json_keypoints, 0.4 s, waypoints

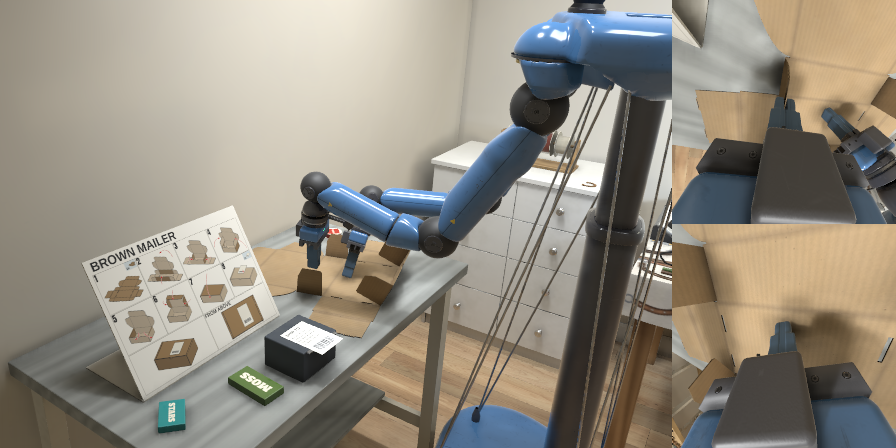R 537 53 817, 13 38 -91, 27 -90 -34, 0. L 579 193 903, 7 -14 -99, 9 -99 14, 3. Base. Camera -23 1485 1590, 36 -85 -38, -92 -40 3
{"right": {"points": [521.6, 6.6, 927.1, 534.6, 61.8, 820.8, 540.1, 43.8, 814.1]}, "left": {"points": [570.7, 209.8, 1021.1, 580.5, 182.0, 904.2, 578.4, 204.9, 900.9]}, "base": [0.0, 0.0, 0.000]}

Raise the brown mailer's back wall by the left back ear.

{"right": {"points": [523.1, 7.9, 912.5, 536.5, 62.2, 805.9, 542.0, 44.2, 799.3]}, "left": {"points": [575.0, 211.0, 1018.3, 585.8, 168.0, 903.6, 580.9, 221.2, 895.9]}}
